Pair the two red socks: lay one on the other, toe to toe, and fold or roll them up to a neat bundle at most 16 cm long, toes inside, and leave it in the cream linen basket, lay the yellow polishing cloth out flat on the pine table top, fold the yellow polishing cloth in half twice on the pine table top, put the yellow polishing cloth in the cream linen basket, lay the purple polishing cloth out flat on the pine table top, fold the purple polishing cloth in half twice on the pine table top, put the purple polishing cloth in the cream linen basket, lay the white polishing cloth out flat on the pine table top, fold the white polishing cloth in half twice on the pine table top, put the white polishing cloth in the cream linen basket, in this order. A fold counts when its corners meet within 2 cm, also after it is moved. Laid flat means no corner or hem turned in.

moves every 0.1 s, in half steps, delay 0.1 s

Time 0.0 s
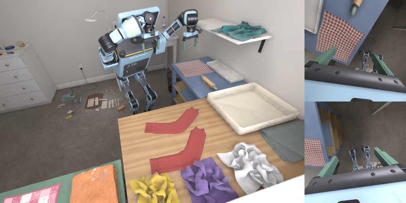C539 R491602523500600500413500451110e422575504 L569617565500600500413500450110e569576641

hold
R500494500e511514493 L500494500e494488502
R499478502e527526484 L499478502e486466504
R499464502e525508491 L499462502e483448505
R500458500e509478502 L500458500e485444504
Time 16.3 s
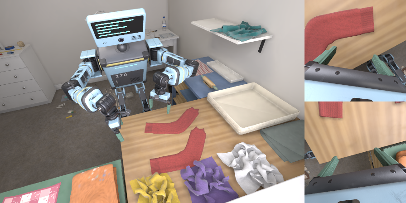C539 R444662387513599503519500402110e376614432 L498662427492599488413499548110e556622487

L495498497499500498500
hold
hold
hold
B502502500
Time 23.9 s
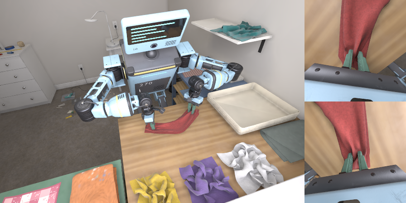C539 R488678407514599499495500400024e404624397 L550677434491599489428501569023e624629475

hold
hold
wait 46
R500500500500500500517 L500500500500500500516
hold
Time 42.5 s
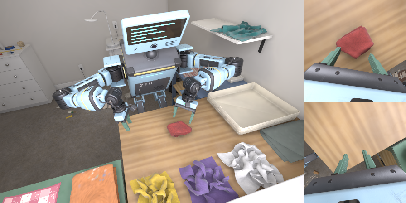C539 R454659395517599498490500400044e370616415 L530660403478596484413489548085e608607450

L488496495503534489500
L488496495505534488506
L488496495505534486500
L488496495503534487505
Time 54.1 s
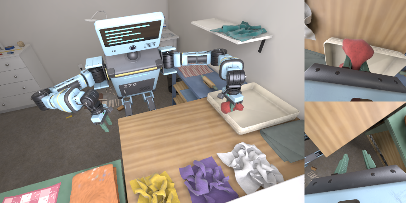C539 R425659395517598498490500401044e341616415 L602654412509600500475503597016e601608488

L608500523500500494500e500502516
L608502523500500492500e501502510
L606498523498502492500
L606498525498502494500
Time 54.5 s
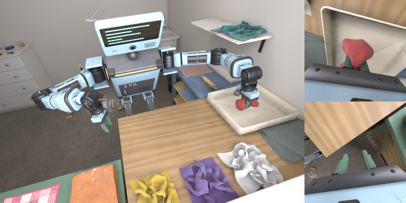C539 R425660395517599498490500401044e341616415 L626655417514599500475503597016e602608492

L606500525498500494500
L606502523500500492500
L603506522
L592524519500502494500
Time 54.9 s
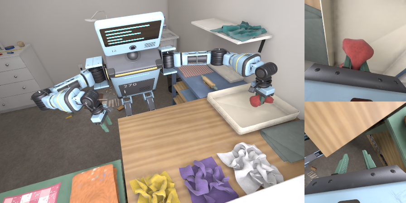C539 R425659395517598498490500401044e341616415 L649655422517598499475505597016e601608489

L575548517
L553568511499500496500
L530578504
L515574500
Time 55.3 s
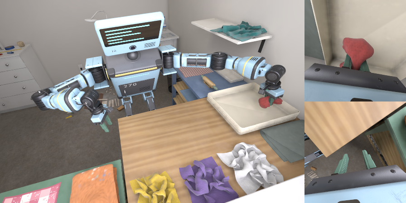C539 R425659395517598498490500401044e341616415 L665664426520598500476505597016e599612480

L508558500
L504532501
L502510499
hold
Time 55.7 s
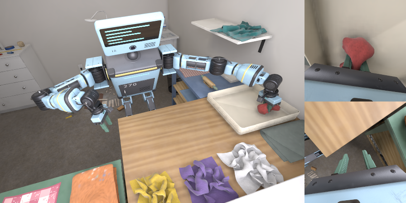C539 R425659395517598498490500401044e341616415 L668676427520598499476506597016e598618477

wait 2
L500502500
L500502500500500500510
L500502500500500500505
L499502498500502500527
hold
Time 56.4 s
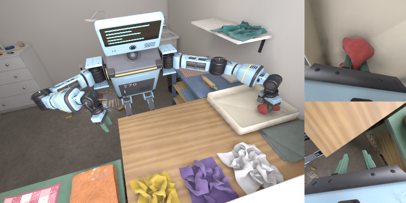C539 R425659395517598498490500401044e341616415 L668676427520598499475506597016e598618476

L502502499499502498540
L502502499499502498540
L500502500500500500540
L499500498500500500533
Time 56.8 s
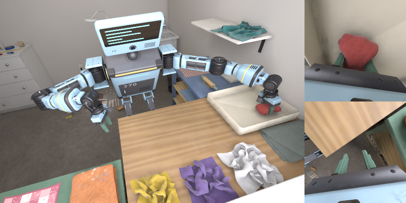C539 R425659395517598498490500401044e341616415 L668676427521598499477506597054e598618477

L498494499
L490474501e510478522
L480450501
L469426502
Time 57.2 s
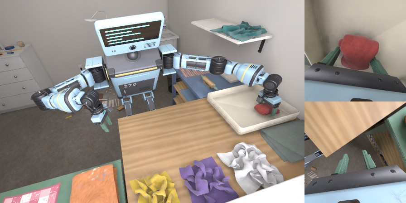C539 R425660395517599498490500401044e341616415 L667674426521598499477506597087e599616479

L463414502500498500500
L469424502
L478446502
L487474499
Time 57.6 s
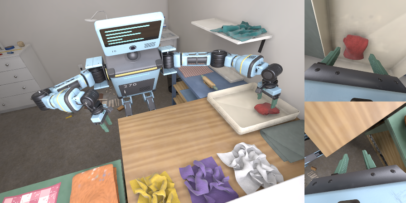C539 R425659395517598498490500401044e341616415 L660656427522598499476506597087e601608489

hold
hold
hold
hold
L475498490499496504500
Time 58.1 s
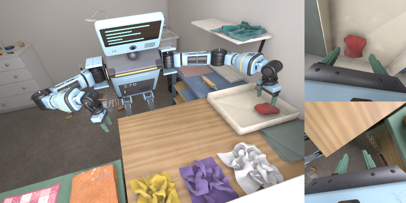C539 R425659395517598498490500401044e341616415 L659655427521598499476506597087e601608489

L444498478496492509500
L418496466495488514500e502496508
L403496462495486518500e503494503
L395494458495484520500e500496500
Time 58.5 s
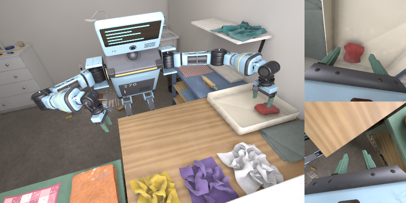C539 R425659395517599498490500401044e341615415 L648654423516599498470506595087e602608490

L395496458495484518500e501500496
L392494454493484519500e500500492
L393494456493486521500e499500488
L393494456495486520500e498500484
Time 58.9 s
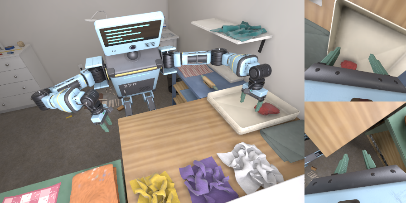C539 R425660395517599498490500401044e341615415 L626653414503600495459506591087e601608489

R500500500500500500497 L395494456495484518500e497500482
R501500498500500500497 L395494456495484518500e497498480
R504500493500502500500 L397496455494486516497e494496477
R510500485499504498500 L398498453493486514500e492498471
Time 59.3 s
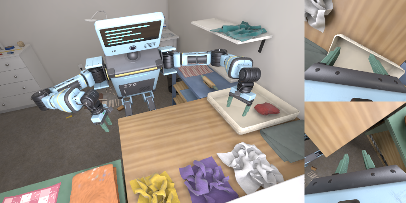C539 R425659395517599498490500401041e341616415 L602651404490599490448503585087e600607486

R515500477499504498500 L400500452495486514496e489500468
R520500468499506496500 L402502450497486511500e487496460
R524500458499508496500 L403502448496488507495
R528500451499510496500 L404504445495488505500
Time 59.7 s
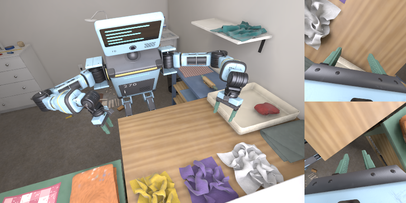C539 R428659390519598497486500401041e344616412 L580651394482597486439500579080e598607478

R534498443498512494500 L404508445497488503494
R536498441498512494500 L406508445497488503500
R536500441498512494500 L406508445497490503495e465494441
R536500441497512495500 L406508445497490503500e461494440
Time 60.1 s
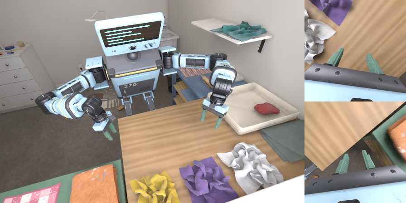C539 R435659378522597495478500402041e351617407 L559653383481596482432500573069e592607466

R536500441497512495500e539496477 L406508445497488503494e452494438
R536498441498510494500 L408510444497488503500
R537496438498512494500 L408506444496488501494
R536502441498512494500 L407510446498488501500
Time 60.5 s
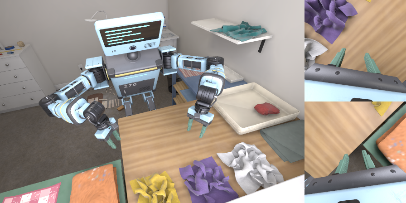C539 R442659365525596492470499405041e360617402 L539654370480596478426500567058e582605452

R536500441497512495497 L406506445497488503494e431496438
R536500441497512495497 L406508445497490503500e426496441
R536498441497512495500 L408508444496490501495e421498447
R536498441498512494500 L406510445496488501500
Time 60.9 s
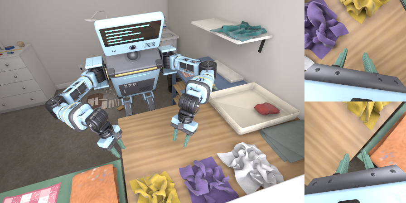C539 R450659352527595488461500408038e370618398 L518656359481595475420500561046e567605439

R534498441498512494500 L409506446497488503497
R528500451497510497500 L426506456497490503500
R522500465497508497500 L446504467496494501500
R512498482 L473502483498496501500
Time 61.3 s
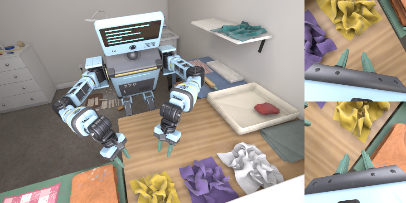C539 R457659339530594485454500411038e380618395 L499658348482594472416500554038e549607429

R503500495 L490500494
hold
hold
B501500500
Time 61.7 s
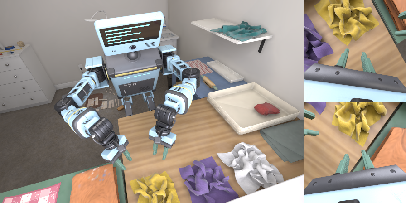C539 R458659337530594483452500412038e382618394 L496658345482594471415500552038e544608428

B509500500
B521500500
L503504495 B529500500
B525500500
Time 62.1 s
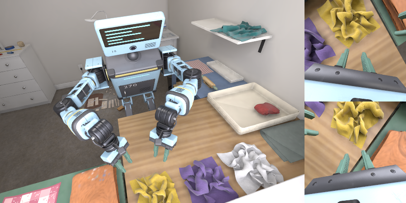C539 R460658332530594483452500412038e383618390 L497658340482594471415500552038e545608424

hold
hold
hold
hold
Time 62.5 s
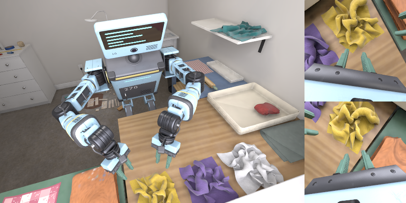C539 R461659327530594483452500412038e385618384 L498658336482594471415500552038e547608417

hold
hold
hold
hold
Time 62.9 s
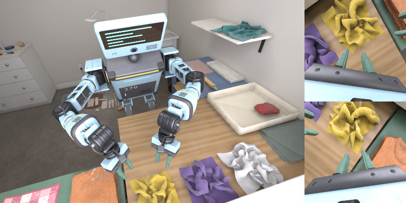C539 R461659327530594483452500412038e385618384 L498658336482594471415500552038e547608418

hold
R501512498500498500500 L499512498500492500500
R503526497500496500500 L501526496500484500497
R505540497500496500500 L500542494500476500500
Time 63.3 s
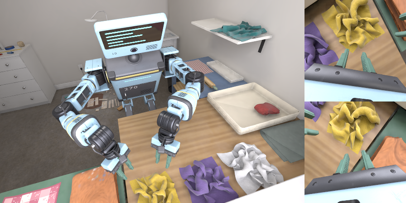C539 R461661327530594484453500412038e385618384 L498660335483594470413500549038e547608418

R507548494500494500500 L502548491500470500500
R507552496500494500500 L500552494500468500500
R507552496500494500500 L500554494500470500500
R507548496 L500548492500480500500
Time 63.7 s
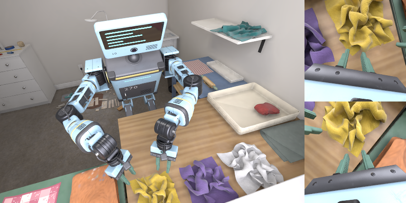C539 R463673326531594485457500410038e387625384 L498672334491594468403500526035e544614417

R509540494498498501500 L497540490
R516524491 L497524482498498501500
R524508489 L496510476
R521508492 L495506481500500500497
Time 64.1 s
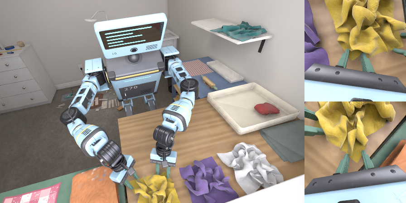C539 R465678324531594485458499409038e390627384 L498678331492594467403500522035e541617416

R509514495 L497514488
L497514497
R499512498501500502497
R499512498501500502496
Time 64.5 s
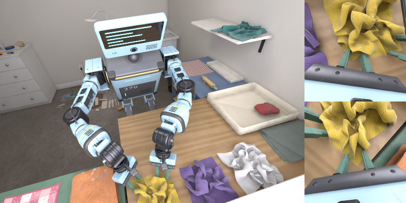C539 R467679324531594485458499409038e394628384 L497678329492594466403500522032e536618415

R499512498500500500509
hold
hold
R494492502502506501496e493484498 L500506500501504502497
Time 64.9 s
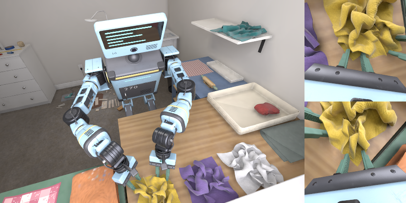C539 R467679324531594485458499409036e394628384 L497678329493594466403500522032e536618415

R488474503502512501490e483478498 L499496502501506502490e508490500
R486462502500516500500 L499490504502508501500
R488466503500518500492 L499486504502508499493
R492480502501520502500 L501488502
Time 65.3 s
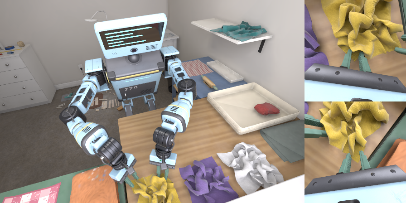C539 R465673324530594483450500413020e391625384 L497677329491594468404500527016e537617415

R498498499501520502492 L500494500500504500494
R499508496501520502500 L500498500502504499500
R498508499502520501497 L500500500
R498514499502516499500 L498506499502502499500
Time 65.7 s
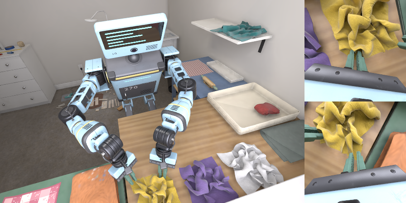C539 R464673324525594479438500422005e390623384 L497675329490594469404500529009e537616415

R499524498500512500500 L499512498
R499532498500508500500 L499516496500502500500
R500532500 L502516499500502500503
R495522512500498500500 L507512519500504500503
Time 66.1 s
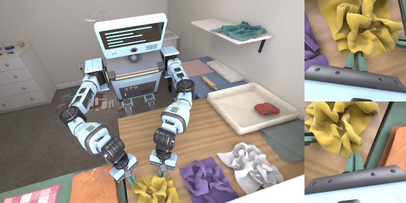C539 R464678324524595478431500427005e391626384 L497678329490595469405500531010e535618415

R490508525500494500500 L517510541500508500495
R488508532501492502500 L528510557500510500500
R489508534501490502500e470496504 L531510562502512499500
R489508534502488501500 L531510562502512499500e574490528
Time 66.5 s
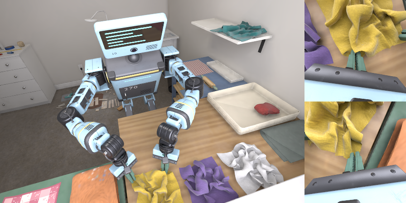C539 R462679330525594478435499424005e385627385 L502678339488594469407500537004e551616419

R486508533502488501500 L535510561502512499500e568488529
R490508532502490501500 L537510560504512499500
R491508527502490501500 L538510558504512499500
R492508525502490499500 L537510552502512499500
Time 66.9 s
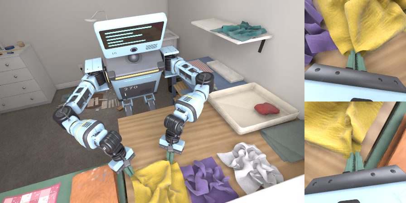C539 R460679335526594480441500420005e381626386 L508678350486594470410501544004e562614424

R491506521500492500500 L533508545502510501500
R493492514 L523494531
R496474507502498501510 L510476516504502499509
R499462502 L504464507
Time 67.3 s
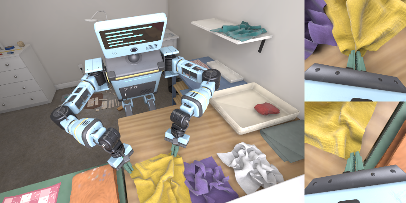C539 R459676339527595482444500417014e377626387 L514675358484594472413500549006e573613431

R497462503500498500514 L504464507500500500521
R497470503 L503470505498500501500
R497474503498500499512 L503474505498500501513e508482508
R496478501 L502480506e506482507
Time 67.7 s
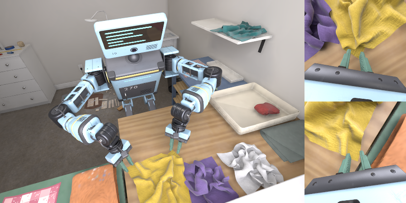C539 R458670340527594482445500417035e376623387 L515669359484594471413500550034e574610432

R496482501 L501482504
R498490501 L501490502
hold
hold
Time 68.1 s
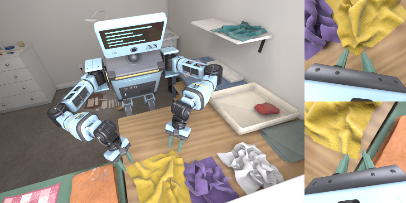C539 R458667340528594481445500417040e375622387 L515666359484594471413500550040e575608433

L500500500498500501500
hold
L500500500500498500500
R502504501500496500500 L499504496502490499500
R504508501500490500500 L497508495502482499497
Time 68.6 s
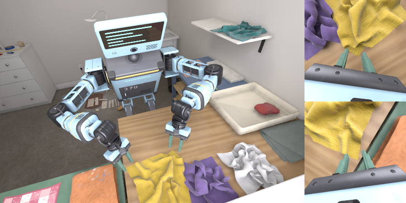C539 R458667340528594481445500417040e375622387 L515666360483594470413500549040e575608433

R507512502500486500500 L495512495502474499500
R507512502499484498497 L493512496502468499496
R507512502499482498500 L493512496502466499500
R507512502500482500497 L493514496502466499500
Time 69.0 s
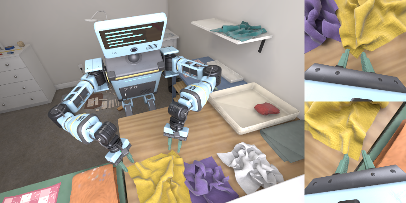C539 R459669340530594484453500412039e376623387 L514668358489595469405500533035e572608431

R509514504500482500500 L492514494502466499500e477496483
R507518502500484500500 L494516493500468500500e482498488
R504528501500488500500 L495526497500476500500e487508491
R502536501 L498536499502486499497e490516492
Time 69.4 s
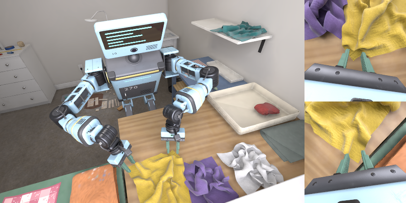C539 R461672341532594488465500406036e377625387 L512671357497595469400500508035e568608428

R502538501500498500500 L498538501e495520495
R500530500 L500530500e500514500
R500516500 L500516500
R498512501501500502500
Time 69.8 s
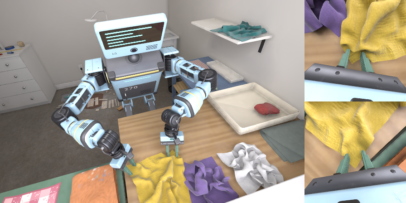C539 R461679341533594488468500405036e377628387 L512678357499595469400500502032e567611426

hold
hold
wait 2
R500512500501500502493 L502512499500500500495
R500510500501500502490 L502510499500500500490
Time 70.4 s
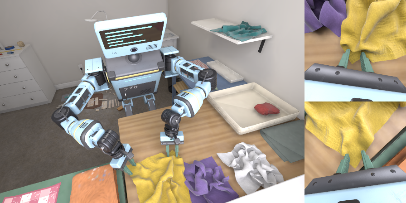C539 R461679341533594488468499405036e377628387 L512678357499595469400500502032e566611426

R498510499501502502495 L502510499502502499500
R498510499501502502492 L500510500502502499495
hold
R498510499500500500495 L501510502502500499494
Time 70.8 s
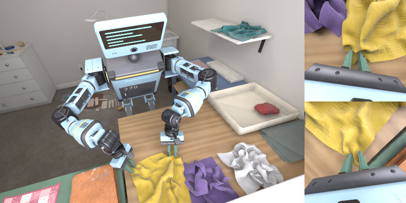C539 R461679341532594488467499406019e378628387 L512678357499595468400500502018e567611427

hold
R498510499502502501495 L502510499502502499497
hold
R499510498501502502497 L502510499502502499497
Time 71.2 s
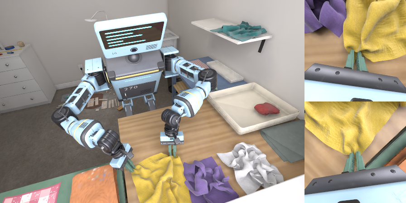C539 R461679341533594488467500406008e377628387 L512678357499595469400500502009e566611427

hold
R499510498500500500504
hold
R498510499501500502497
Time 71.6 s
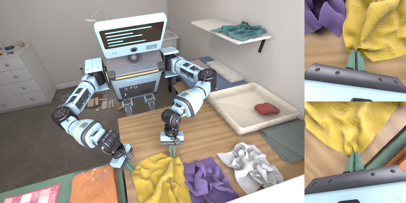C539 R461679341533594488467500406004e377628387 L512678357499595469400500503004e566611427

hold
R499510498501500502504
hold
R499510498502502499497
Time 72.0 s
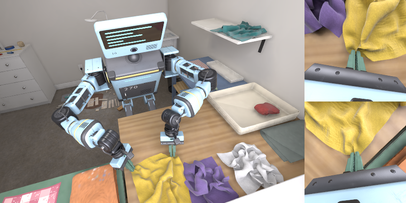C539 R461679341532594488467499406004e378628387 L512678357499595469400500503004e566611427

hold
hold
R498510499501500502500
hold
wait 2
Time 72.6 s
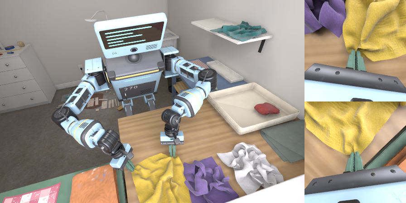C539 R461679341532594488466500406003e377628387 L512678357499595469400500503004e566611427

R499486498 L501486502
R499462498e499472496 L502462499
R499432498499500498500 L503432495498506501500
R498416499498502494500 L503416497494512502500e511460511
